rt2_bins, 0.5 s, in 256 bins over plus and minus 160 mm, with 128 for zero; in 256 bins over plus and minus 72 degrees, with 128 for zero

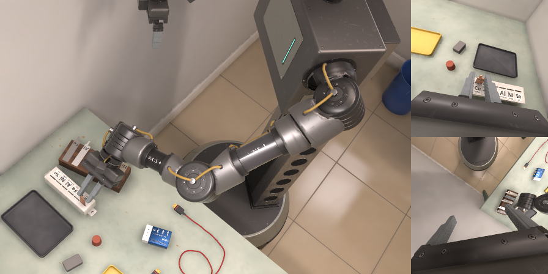R 449 -85 447, 0 0 -100, 0 100 0, 110. L 654 237 102, 55 50 -67, 67 -74 0, 22. Camera 636 779 1436, -24 -45 -86, -97 17 18

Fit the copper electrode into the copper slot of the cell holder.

0 128 128 128 128 128 128 0 110 110 168 128 128 127 128
